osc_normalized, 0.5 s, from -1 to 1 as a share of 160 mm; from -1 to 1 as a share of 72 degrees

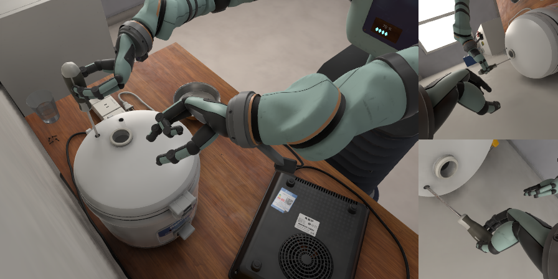R 741 -264 392, 95 -31 -8, 31 95 -2, 23, tips 12 20 105, 20 56 105, 5 56 105. L 723 -46 427, 85 -25 -47, 28 96 0, 15, tips 13 -20 104, 13 -59 105, 5 -37 62. Camera 834 185 778, -39 -45 -80, -76 65 1

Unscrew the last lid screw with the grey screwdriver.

[-0.003, -0.010, 0.000, 0.001, -0.001, 0.043, 0.79, 0.000, 0.000, 0.000, 0.000, 0.000, 0.000, 0.000, 0.000, 0.000, 0.000, -0.003, 0.000, 0.000, 0.000, 0.000, 0.63, 0.000, 0.000, 0.000, 0.000, 0.000, 0.000, 0.000, 0.000, 0.000]
